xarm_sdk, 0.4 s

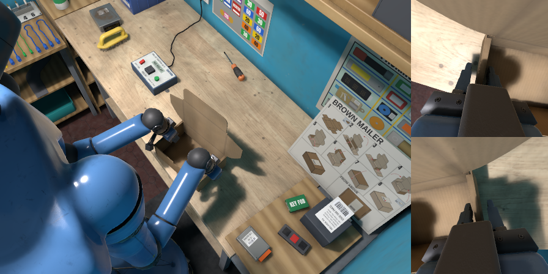R 460 -160 43, 32 -4 -95, -5 -100 2, 34. L 470 72 43, 32 2 -95, -3 -100 -3, 34. Base. Camera 55 -467 1188, 38 33 -87, 66 -75 0
right.set_servo_cartesian([460.4, -160.1, 42.9, 178.7, -18.9, -2.2])
right.set_gripper_position(308)
left.set_servo_cartesian([469.7, 72.4, 43.4, -178.2, -18.8, -2.5])
left.set_gripper_position(312)
base.move(0.0, 0.0, 0.0)

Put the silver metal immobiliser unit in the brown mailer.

right.set_servo_cartesian([459.6, -159.3, 44.7, 178.6, -19.1, -2.2])
left.set_servo_cartesian([469.1, 71.7, 44.1, -178.6, -19.0, -2.6])
base.move(-0.4, 0.0, 0.0)
